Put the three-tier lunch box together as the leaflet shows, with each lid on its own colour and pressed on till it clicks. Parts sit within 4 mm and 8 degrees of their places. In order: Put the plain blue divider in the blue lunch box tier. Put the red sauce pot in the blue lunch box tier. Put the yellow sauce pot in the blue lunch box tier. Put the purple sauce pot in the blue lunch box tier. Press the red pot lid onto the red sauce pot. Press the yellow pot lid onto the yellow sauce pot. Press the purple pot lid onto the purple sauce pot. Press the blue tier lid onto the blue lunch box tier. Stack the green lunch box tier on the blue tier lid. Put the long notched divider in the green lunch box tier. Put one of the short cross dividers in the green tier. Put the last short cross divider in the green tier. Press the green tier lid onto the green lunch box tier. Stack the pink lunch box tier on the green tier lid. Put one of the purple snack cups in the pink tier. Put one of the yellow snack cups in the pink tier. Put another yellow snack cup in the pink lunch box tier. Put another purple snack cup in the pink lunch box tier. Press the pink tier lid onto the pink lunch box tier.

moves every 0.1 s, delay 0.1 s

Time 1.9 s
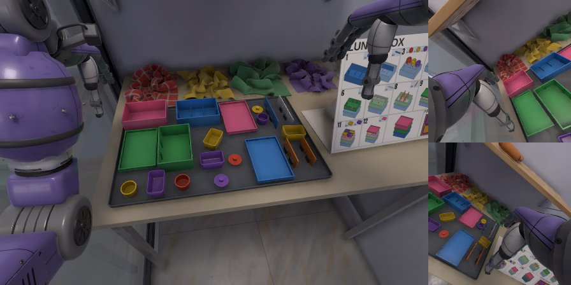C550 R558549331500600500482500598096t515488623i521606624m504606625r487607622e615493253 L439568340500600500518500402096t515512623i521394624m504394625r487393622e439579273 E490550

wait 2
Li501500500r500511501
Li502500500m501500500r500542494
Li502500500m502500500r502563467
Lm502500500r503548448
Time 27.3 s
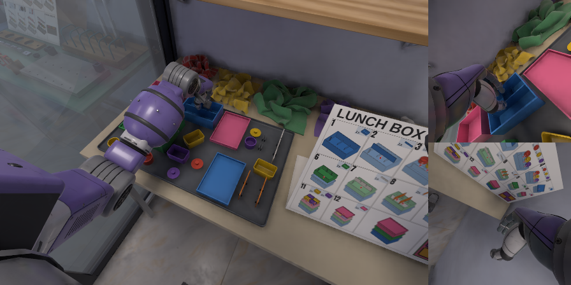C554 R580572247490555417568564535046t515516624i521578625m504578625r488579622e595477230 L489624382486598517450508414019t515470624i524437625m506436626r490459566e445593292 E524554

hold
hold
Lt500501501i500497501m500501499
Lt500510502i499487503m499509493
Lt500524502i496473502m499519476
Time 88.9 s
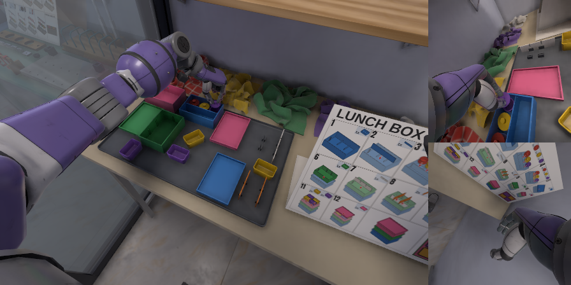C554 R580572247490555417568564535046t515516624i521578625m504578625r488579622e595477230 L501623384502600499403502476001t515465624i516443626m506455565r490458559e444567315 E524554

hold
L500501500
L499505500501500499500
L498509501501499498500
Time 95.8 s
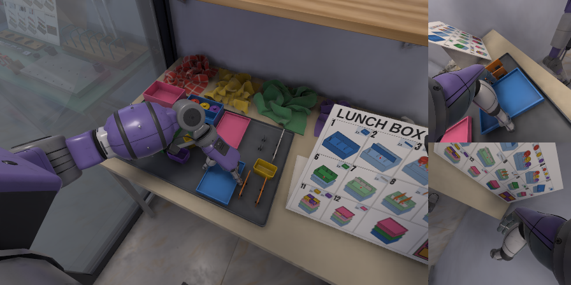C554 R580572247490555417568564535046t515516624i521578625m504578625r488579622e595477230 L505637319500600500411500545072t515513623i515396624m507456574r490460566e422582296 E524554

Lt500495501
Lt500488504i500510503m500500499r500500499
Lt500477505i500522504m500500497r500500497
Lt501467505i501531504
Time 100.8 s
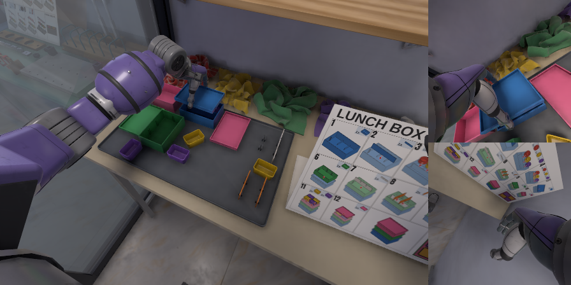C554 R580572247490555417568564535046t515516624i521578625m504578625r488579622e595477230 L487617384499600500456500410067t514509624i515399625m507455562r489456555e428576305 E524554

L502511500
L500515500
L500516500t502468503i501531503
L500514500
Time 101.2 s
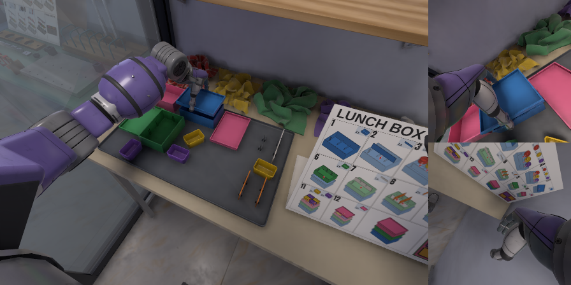C554 R580572247490555417568564535046t515516624i521578625m504578625r488579622e595477230 L487623384500600500456500410067t514509624i515399625m507455562r489456555e429577304 E524554

L500511499
L500508500
L500507500
L500507500
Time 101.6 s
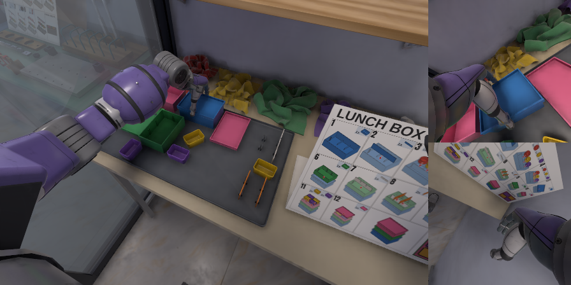C554 R580572247490555417568564535046t515516624i521578625m504578625r488579622e595477230 L487627384500600500456501410067t515509624i515399625m507455562r489456555e430578304 E524554

L500510500
L500511500e500500500
L499511499
L499509499
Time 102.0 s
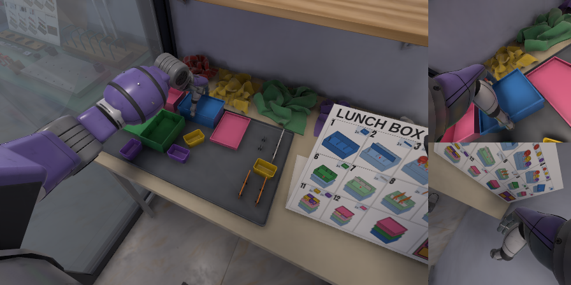C554 R580572247490555417568564535046t515516624i521578625m504578625r488579622e595477230 L488627385501600501456501410068t514510624i515400625m507455562r489456555e430578305 E524554

L499504499
L499500499
L499499499
Lt502466504
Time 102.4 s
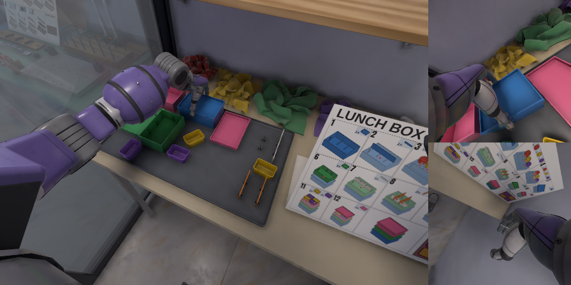C554 R580572247490555417568564535046t515516624i521578625m504578625r488579622e595477230 L487627385500600500456500410067t515509624i515400625m507455562r489456555e429578304 E524554

hold
L500500500
hold
hold
Lt501483504i500515503
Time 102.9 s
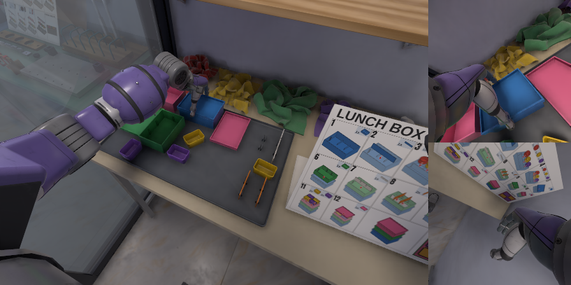C554 R580572247490555417568564535046t515516624i521578625m504578625r488579622e595477230 L487627384500600500456500410068t515510624i515399625m507455562r489456555e429578304 E524554

Lt500501500i500501500
Li500499500
Lt500501500
Li500499500
hold
L500496500
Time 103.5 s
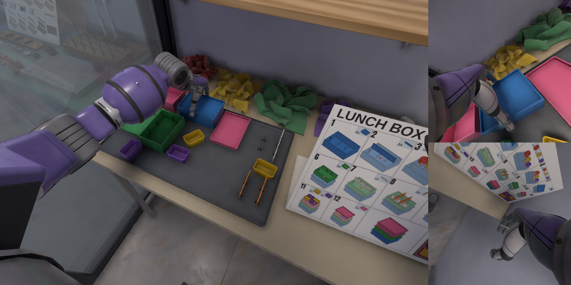C554 R580572247490555417568564535046t515516624i521578625m504578625r488579622e595477230 L487627384500600500456500410072t515512623i515397624m507455562r489456555e429578304 E524554

L499487499500502500500i500501500
L495484497500507500500m500500501
L491488493500513500500t500499500i500498499m500501505r500502504
L488493491500516500500i500498499m500501512r501503511
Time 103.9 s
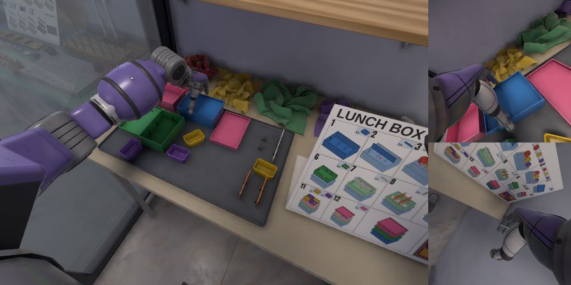C554 R580572247490555417568564535046t515516624i521578625m504578625r488579622e595477230 L486622383500600501449500414069t515512623i515401626m507455563r489456556e425575304 E524554

L487496491500517500500t500492502i500504501m500501509r501503509
L488498491499518499500t500497501i500497499m500500506
L488499491499518499500r500500502
L487499491500518500500r500500501
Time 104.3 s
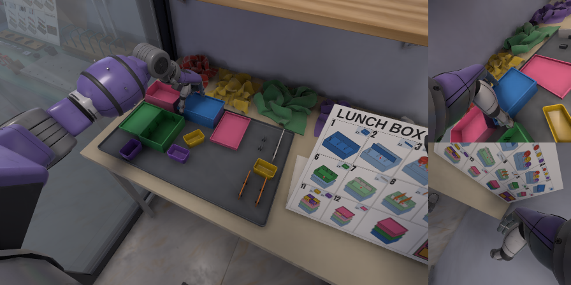C554 R580572247490555417568564535046t515516624i521578625m504578625r488579622e595477230 L481620379501600500428501431062t515507624i515404627m507457574r490460565e418572303 E524554

L487499491500517500500
L488499491499517500500
L488500491499518500500
L488500491500518500500
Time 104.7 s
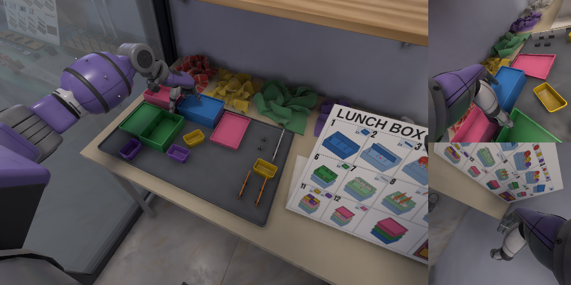C554 R580572247490555417568564535046t515516624i521578625m504578625r488579622e595477230 L475620375500600500412500452064t515508624i515402626m507457574r490460566e415570303 E524554

L488500491500518500500
L487501491500518500500
L488500491500518500500
L488500490499518501500
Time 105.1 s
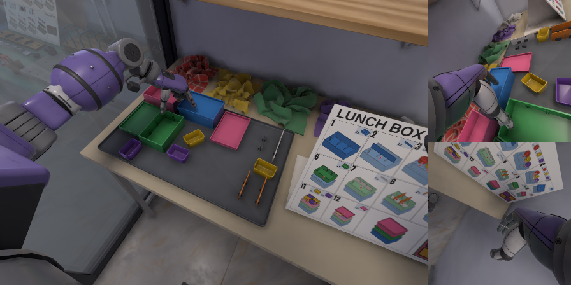C554 R580572247490555417568564535046t515516624i521578625m504578625r488579622e595477230 L469620371501600501402501478064t515508624i515402626m507457574r490460566e414568303 E524554

L488501491499517501500
L488501491500517500500
L488501491500518500500
L487502491500517500500
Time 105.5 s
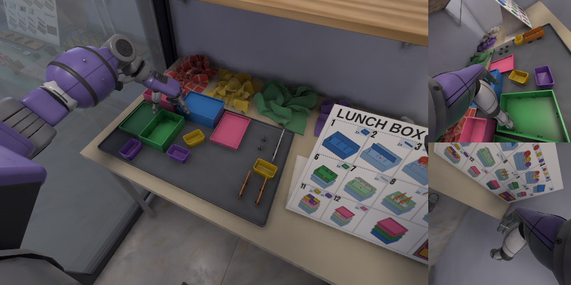C554 R580572247490555417568564535046t515516624i521578625m504578625r488579622e595477230 L464620367500600500400500505064t515508624i515402626m507457574r490460566e414567304 E524554

L488503491500517500500
L488503491500517501500
L489504491499517501500
L490506493499515500500
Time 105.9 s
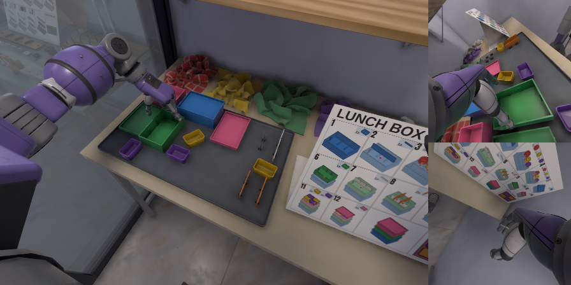C554 R580572247490555417568564535046t515516624i521578625m504578625r488579622e595477230 L458621363500600500405500531064t515508624i515402626m507457574r490460566e415566305 E524554

L493507495500511500500
L496506496500506501500
L498503498
hold
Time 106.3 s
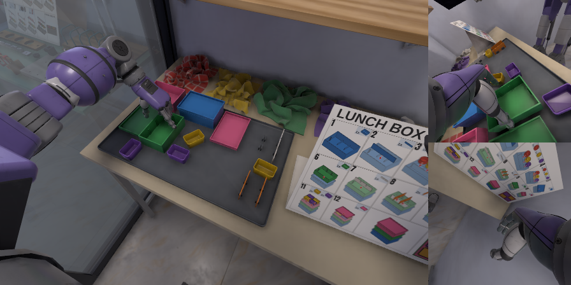C554 R580572247490555417568564535046t515516624i521578625m504578625r488579622e595477230 L456624361500600500411500545064t515508624i515402626m507457574r490460566e417566306 E524554

hold
L500505500t500503499i500494498
L499509499
L499511498
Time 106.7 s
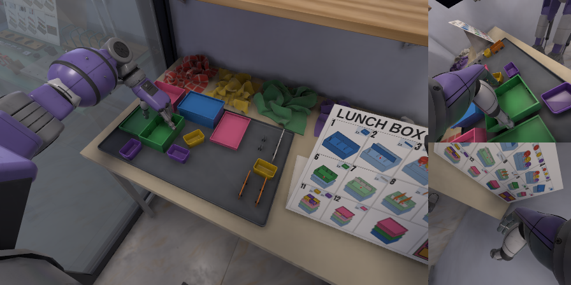C554 R580572247490555417568564535046t515516624i521578625m504578625r488579622e595477230 L455626361500600500410500545067t515510623i515400626m507457574r490460566e417567306 E524554

L500512499
L500511500
L500510500
L500506500i500496499
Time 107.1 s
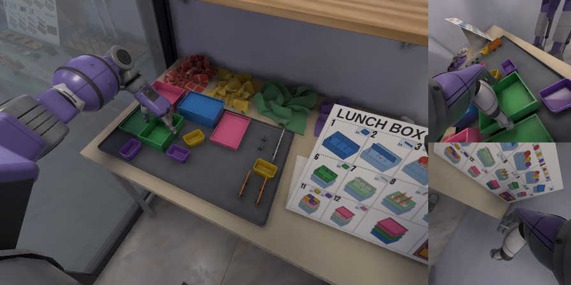C554 R580572247490555417568564535046t515516624i521578625m504578625r488579622e595477230 L455631360500600500410500545068t515511623i515399625m507457574r490460566e419569306 E524554

Li500495498
hold
Lt500493501i500503500
Lt500491501i500505500
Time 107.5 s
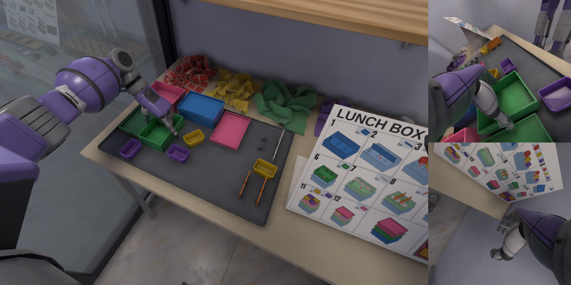C554 R580572247490555417568564535046t515516624i521578625m504578625r488579622e595477230 L455631360500600500410500544067t515510623i515399625m507457574r490460566e419569306 E524554

Lt500496501i499500500
Lt500490502i500505501m500500499r500500499
Lt500489503i500507502m500500497r500500497
Lt500489502i501510502
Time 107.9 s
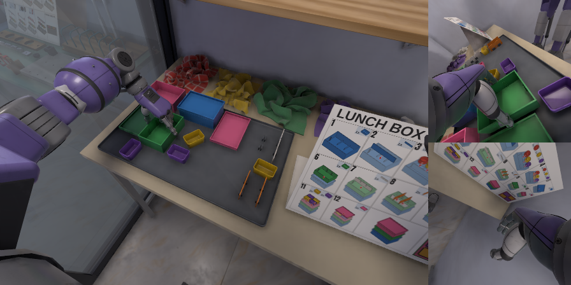C554 R580572247490555417568564535046t515516624i521578625m504578625r488579622e595477230 L455631360500600500410500544062t515506624i515401626m507456573r490460565e419569306 E524554

Lt500488501i500512502m500500497r500500497
Lt500487501i500513502m500500497r500500497
Lt500486502i500513502m500500497r500500497
Lt500484502i500513502m500500497r500500497
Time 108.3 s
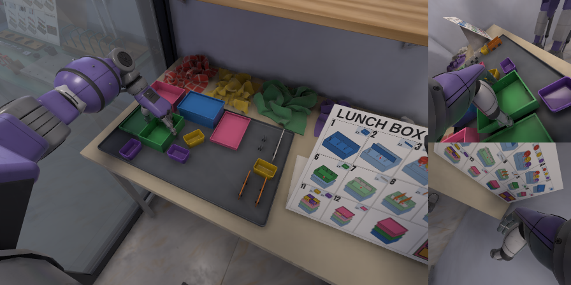C554 R580572247490555417568564535046t515516624i521578625m504578625r488579622e595477230 L455631360500600500410500544061t515505624i515403626m507456569r490460561e419569306 E524554

Lt501483502i501514502m500500497r500499498
L501499500t501482502i501516502m500500497r500499498
hold
Lt500481502m500499497r500499498
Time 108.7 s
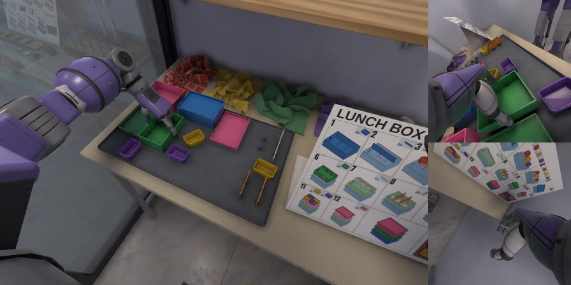C554 R580572247490555417568564535046t515516624i521578625m504578625r488579622e595477230 L456631360500600500410500544060t515505624i516403626m507456566r490459558e419569306 E524554

hold
hold
L500490500t501481502r500499499
L500479500
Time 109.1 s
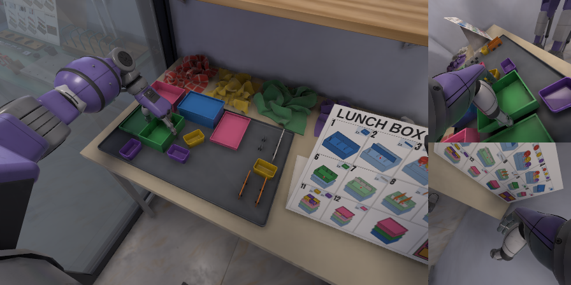C554 R580572247490555417568564535046t515516624i521578625m504578625r488579622e595477230 L456629360500600500410500545061t515505624i516403626m507455563r490458557e418568306 E524554

L500471500e489488501
L501469500500499500500
L504473503500494500500
L508481506499489500500
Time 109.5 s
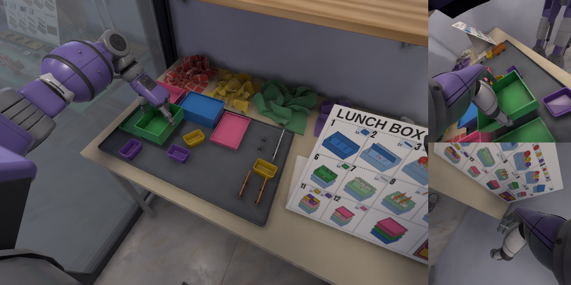C554 R580572247490555417568564535046t515516624i521578625m504578625r488579622e595477230 L456617361499600500409499541061t515505624i516403626m507455563r490457556e414564306 E524554

L511486508500485499500
L512491509500482499500
L513494510500481500500
L513495510500482500500
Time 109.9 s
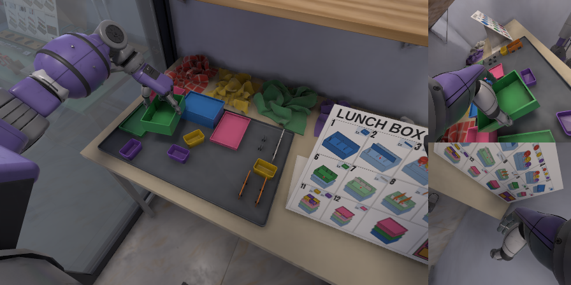C554 R580572247490555417568564535046t515516624i521578625m504578625r488579622e595477230 L462613365500600500401500516061t515505624i516403626m507455563r490457556e412564305 E524554

L513496509500482500500
L513496509501481500500
L513496510501481500500
L513496509500482500500
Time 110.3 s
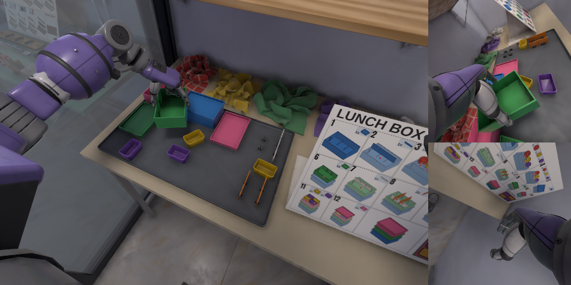C554 R580572247490555417568564535046t515516624i521578625m504578625r488579622e595477230 L467611369499600500401499488061t515505624i516403626m507455563r490457556e412565304 E524554

L514497509500481500500
L514497510501481500500
L513497510501482500500
L513497509500482500500
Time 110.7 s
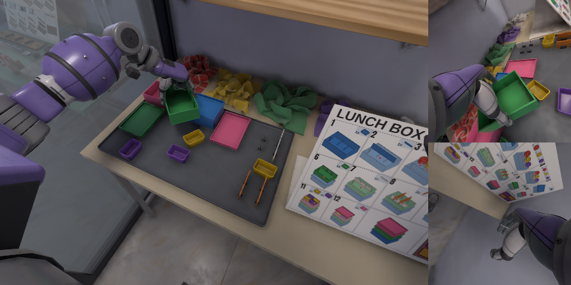C554 R580572247490555417568564535046t515516624i521578625m504578625r488579622e595477230 L473610373499600500408499460061t515505624i516403626m507455563r490457556e413566304 E524554

L514497509500481500500t502482502i499516502
L514498509500481500500
L513498510501481500500
L513498510501481500500
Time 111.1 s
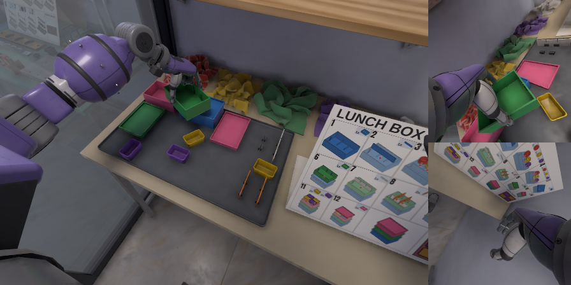C554 R580572247490555417568564535046t515516624i521578625m504578625r488579622e595477230 L479609378499600500424499436061t516505624i514403626m507455563r490457556e416567305 E524554

L513499509500482500500e511502506
L513499509500482500500
L513500509500482500500
L512502508500483500500t499481502i501516503
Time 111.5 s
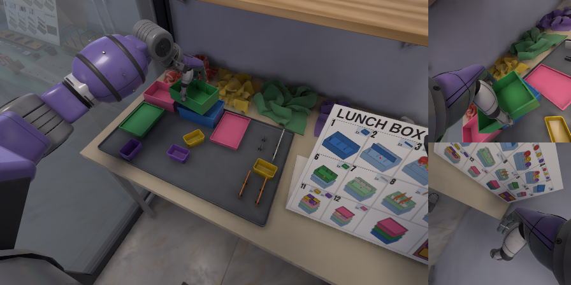C554 R580572247490555417568564535046t515516624i521578625m504578625r488579622e595477230 L485608382499600499444499417061t516505624i514403626m507455563r490457556e422569307 E524554

L509504507501487500500
L507506505501491500500
L504504502500495501500
hold
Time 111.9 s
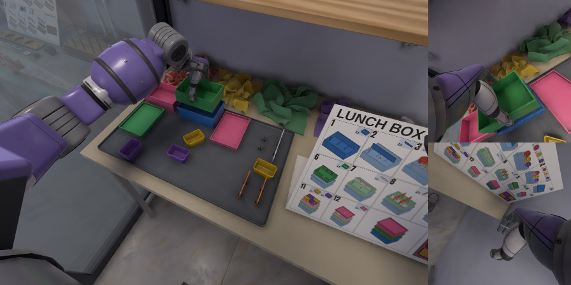C554 R580572247490555417568564535046t515516624i521578625m504578625r488579622e595477230 L488610384499600499458499409061t515505624i515401626m507455563r490457556e427571308 E524554

hold
hold
L500503499501501499500
L501506498
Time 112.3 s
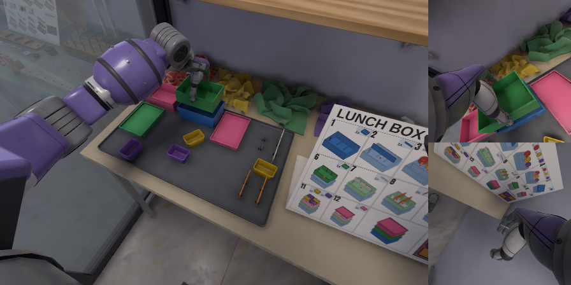C554 R580572247490555417568564535046t515516624i521578625m504578625r488579622e595477230 L489611384499600500457499410061t515505624i515401626m507455563r490457556e427571308 E524554

L501511499
L501515500
L500515500
L500512500
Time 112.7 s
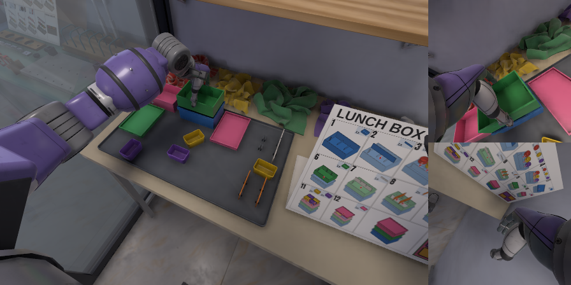C554 R580572247490555417568564535046t515516624i521578625m504578625r488579622e595477230 L489617383499600500457500410061t515505624i515401626m507455563r490457556e427573307 E524554

L500507499
hold
L499500500t500482502i502518503
hold
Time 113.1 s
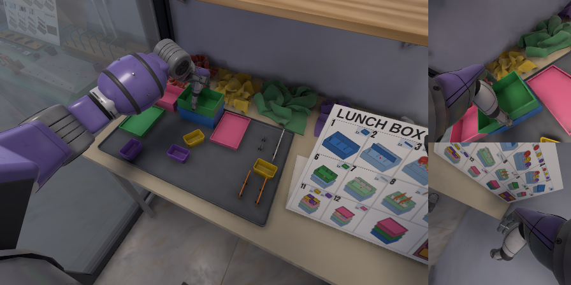C554 R580572247490555417568564535046t515516624i521578625m504578625r488579622e595477230 L489619383499600500457500410061t515505624i515401626m507455563r490457556e427574306 E524554

hold
L500500500
Lt500491502i500509502
Lt500499500i499500500
Lt500501500i500499500
Lt500501500i500499500
L500497500
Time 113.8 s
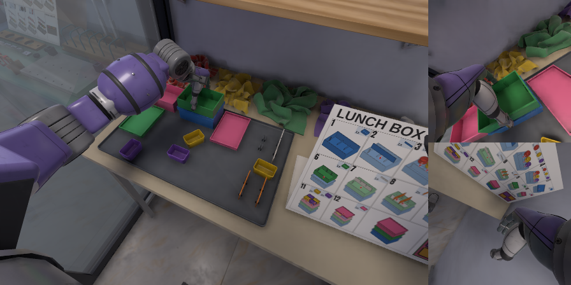C554 R580572247490555417568564535046t515516624i521578625m504578625r488579622e595477230 L489619383499600500457500410066t515508624i516399625m507455563r490457556e427574306 E524554

L500491500
L500485500500500499500
L500483500i500501500
L500487500t501501500i499500500m500501504r500501504
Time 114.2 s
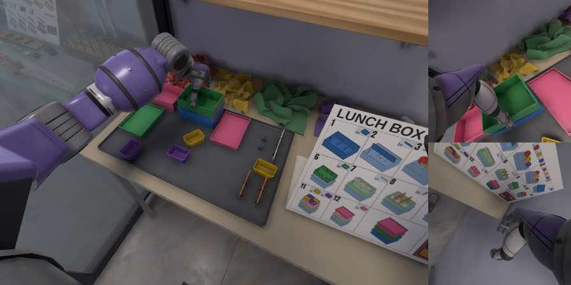C554 R580572247490555417568564535046t515516624i521578625m504578625r488579622e595477230 L489613383500600500457500410065t514507624i516400626m507455563r490457556e427572307 E524554

Li499499500m500500506r500502506
Lt500501500i499498500m500500506r500502507
Lm500500506r500501505
Lm500501505r500500504
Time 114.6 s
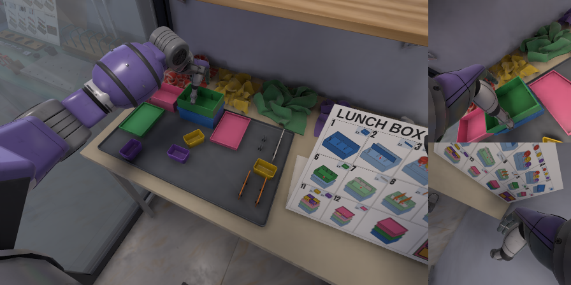C554 R580572247490555417568564535046t515516624i521578625m504578625r488579622e595477230 L489612383500600500457500410066t515509624i515399625m507456571r490460564e426572307 E524554

Li501499500r500500502
Lt500501500i503498500m499499513
Lt500502499i506497500m498490532
Lt500503499i507497499m499461546
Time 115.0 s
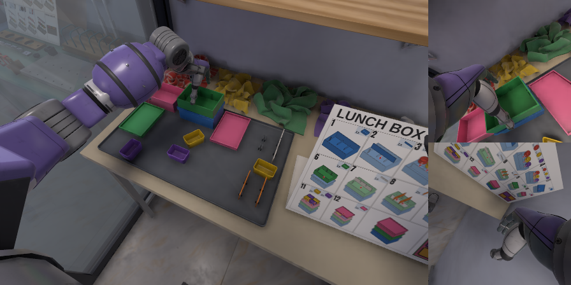C554 R580572247490555417568564535046t515516624i521578625m504578625r488579622e595477230 L489612383500600500457500410069t515510624i518396625m506456590r490460566e427572307 E524554

Lm501441536
Lm502456516
Lm501475502
Li501496499m500490499
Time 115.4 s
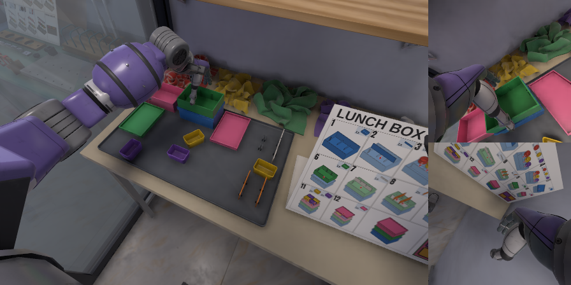C554 R580572247490555417568564535046t515516624i521578625m504578625r488579622e595477230 L489612383500600500457500410096t515512623i523398626m506399626r490460566e427572307 E524554

hold
hold
L506495496500505501500
L513491492501510501500
